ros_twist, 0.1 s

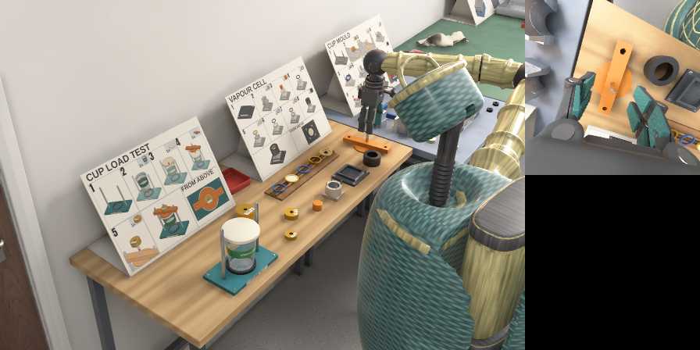R 636 -523 93, 0 0 -100, -27 96 0, 65. Camera -505 1040 1139, 61 -56 -55, -68 -73 -1

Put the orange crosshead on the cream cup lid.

twist: {linear: {x: 0.002, y: 0.009, z: -0.105}, angular: {x: 0.00, y: 0.00, z: 0.00}}
gripper: {position: 0.057}
